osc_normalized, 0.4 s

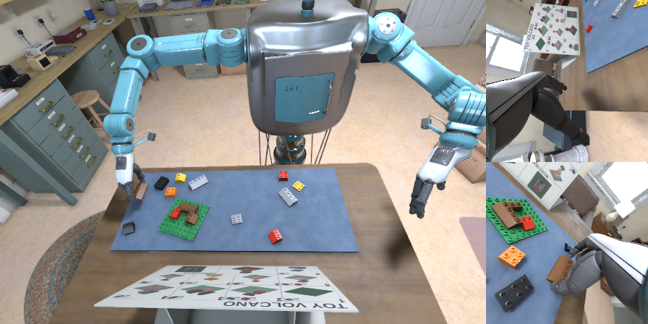R 413 -588 70, 0 0 -100, 100 -8 0, 38, tips 15 11 124, 15 84 125, 7 44 65. L 561 241 156, 28 20 -94, -57 82 0, 96, tips 15 12 123, 21 -106 124, 4 -106 125. Base. Camera 884 -181 685, -68 -6 -73, 1 100 -9

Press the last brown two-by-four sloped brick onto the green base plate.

[0.043, 0.060, 0.025, 0.000, 0.001, -0.176, 0.52, 0.000, 0.000, 0.000, 0.000, 0.000, 0.000, 0.000, 0.006, -0.003, 0.000, 0.000, 0.000, 0.000, 0.000, 0.000, -1.00, 0.000, 0.000, 0.000, 0.000, 0.000, 0.000, 0.000, 0.000, 0.000, 0.000, 0.000, 0.000]
